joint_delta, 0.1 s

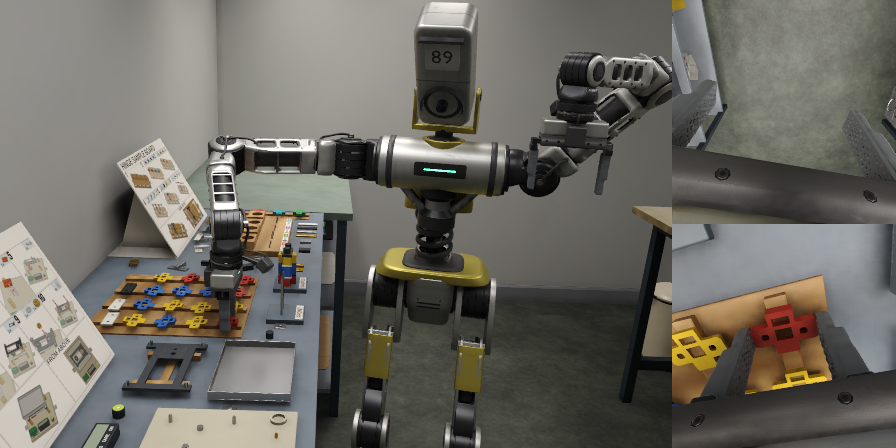R joints 95 75 -112 101 -92 72 -76, 401 -404 21, 0 0 -100, 98 20 0, 54. L joints -9 136 38 110 -39 92 -139, 326 238 351, 0 0 -100, 0 100 0, 110. Torso joints 428. Base. Camera 1494 40 595, -94 -19 -29, -21 98 4

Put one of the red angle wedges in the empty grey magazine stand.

R520510515515507534503490
